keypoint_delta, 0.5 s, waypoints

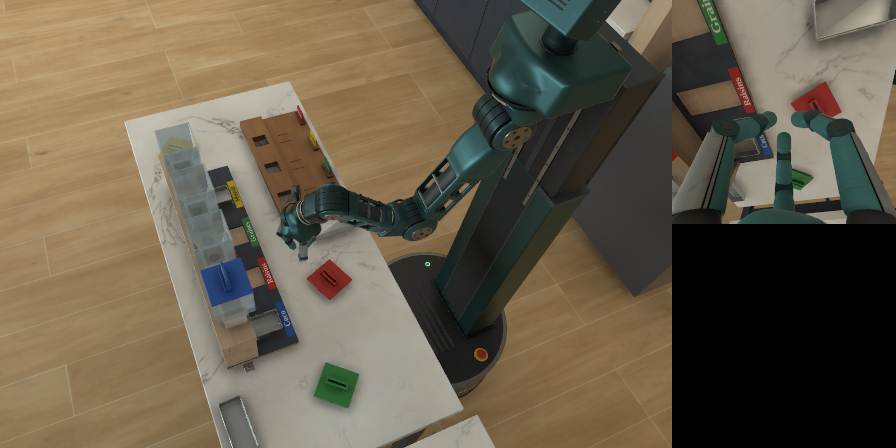R -14 1208 725, 0 100 0, 94 0 -34, 21, tips 0 -19 153, 16 9 152, -16 9 152. Base. Camera 1347, 5 83 55, 100 -6 0

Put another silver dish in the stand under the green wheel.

R609539608488497507463499471t500500500i500500499m500499500 B500500500
